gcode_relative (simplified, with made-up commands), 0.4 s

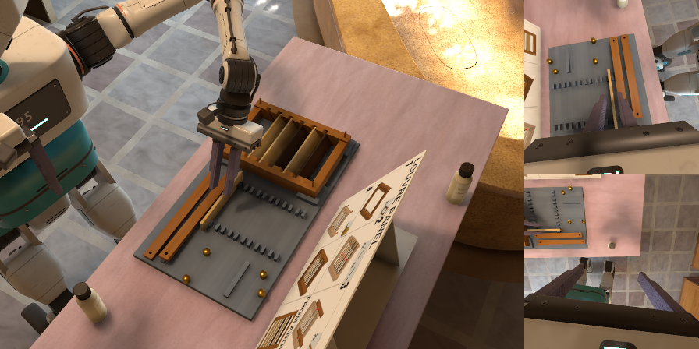R 349 -130 332, 0 0 -100, 0 -100 0, 128. L 418 233 79, 7 -40 -92, -99 -16 0, 26. Base. Camera 957 -227 1023, -41 45 -79, 77 64 -3

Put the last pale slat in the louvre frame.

T2 G91 G1 X-0.4 Y0.5 Z-24.5
